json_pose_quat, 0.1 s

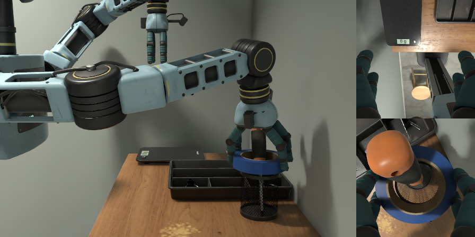R 649 -140 1028, 14 23 -96, 87 -50 1, 98, tips 19 -56 133, 19 58 132, -19 58 132, -19 -58 132. L 414 243 1229, 0 0 -100, 0 -100 0, 112, tips 19 66 131, 19 -66 131, -19 -66 131, -19 66 131. Camera 476 -940 1250, 0 99 -17, 100 0 -1
{"right": {"position": [0.649, -0.140, 1.028], "rotation": [0.066, -0.858, -0.495, -0.121], "gripper": 0.098, "thumb": [0.019, -0.056, 0.133], "index": [0.019, 0.058, 0.132], "middle": [-0.019, 0.058, 0.132], "ring": [-0.019, -0.058, 0.132]}, "left": {"position": [0.414, 0.243, 1.229], "rotation": [0.000, 1.000, 0.000, -0.001], "gripper": 0.112, "thumb": [0.019, 0.066, 0.131], "index": [0.019, -0.066, 0.131], "middle": [-0.019, -0.066, 0.131], "ring": [-0.019, 0.066, 0.131]}}

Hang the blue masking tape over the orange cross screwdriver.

{"right": {"position": [0.649, -0.151, 1.023], "gripper": 0.083, "thumb": [0.019, -0.042, 0.135], "index": [0.020, 0.032, 0.135], "middle": [-0.018, 0.031, 0.135], "ring": [-0.018, -0.031, 0.135]}, "left": {"rotation": [-0.001, 1.000, 0.000, 0.000]}}
